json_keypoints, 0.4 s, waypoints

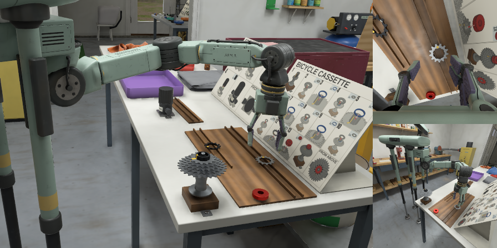R 638 -401 885, -1 1 -100, 62 -78 -1, 68. Base. Camera -237 -908 1322, 68 63 -37, 70 -72 5
{"arm": {"points": [638.9, -402.2, 1004.5, 610.3, -366.7, 885.1, 665.2, -435.6, 883.9]}, "base": [0.0, 0.0, 0.000]}

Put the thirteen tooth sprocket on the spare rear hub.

{"arm": {"points": [652.6, -403.2, 973.1, 623.6, -369.6, 853.2, 681.9, -435.6, 852.9]}, "base": [0.0, -0.1, 0.000]}
